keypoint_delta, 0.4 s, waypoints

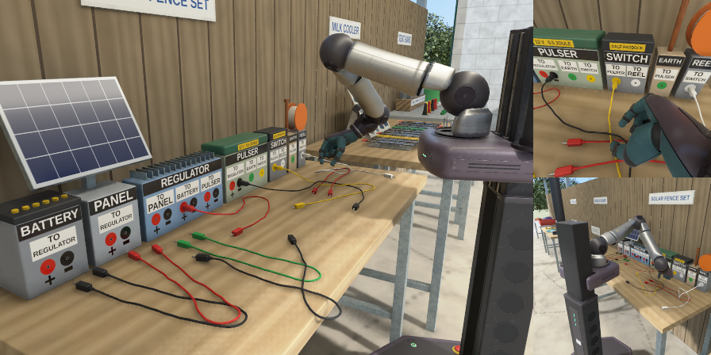R 211 340 1396, -36 82 -45, -77 0 63, 14, tips 15 27 124, 15 68 125, 7 43 74, -10 40 66, -22 39 60. Base. Camera 425, 0 27 96, 100 0 0

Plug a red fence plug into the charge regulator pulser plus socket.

R472529427569500484546500458t500500500i500500500m500500500r500500500l501500499 B500500500
